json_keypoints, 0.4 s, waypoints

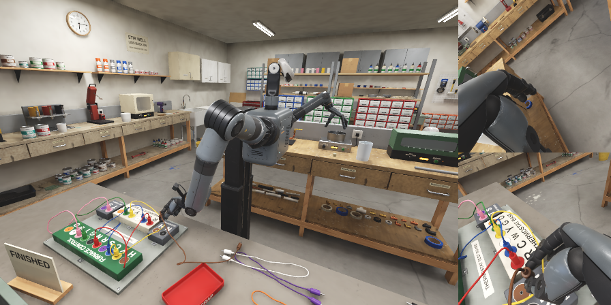R -236 -469 95, -44 -58 -68, -67 72 -18, 1, tips 15 35 123, 25 60 125, 6 45 63, -14 43 56. L 332 635 359, 0 0 -100, -100 0 0, 96, tips 17 13 122, 29 -106 123, 6 -107 125, -18 -107 121. Base. Camera 351 -993 634, -44 84 -32, 88 47 2
{"right": {"points": [-183.1, -398.5, 177.0, -229.0, -476.1, 97.1, -243.2, -461.0, 93.4], "thumb": [14.7, 34.7, 122.7], "index": [24.6, 59.6, 125.1], "middle": [5.6, 45.0, 63.3], "ring": [-13.6, 43.0, 56.1]}, "left": {"points": [332.2, 635.3, 478.8, 274.2, 635.3, 358.8, 390.2, 635.3, 358.8], "thumb": [16.8, 12.6, 122.0], "index": [29.1, -106.0, 123.5], "middle": [5.6, -106.9, 124.6], "ring": [-18.0, -107.0, 121.0]}, "base": [0.0, 0.0, 0.000]}

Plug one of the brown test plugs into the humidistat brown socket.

{"right": {"points": [-183.1, -398.5, 177.0, -229.2, -475.9, 97.1, -242.9, -461.3, 93.5], "thumb": [16.7, 42.3, 120.4], "index": [23.6, 51.3, 122.6], "middle": [5.6, 44.5, 63.7], "ring": [-13.4, 42.5, 56.3]}, "left": {"points": [332.2, 635.2, 478.8, 274.2, 635.3, 358.8, 390.2, 635.3, 358.8]}}
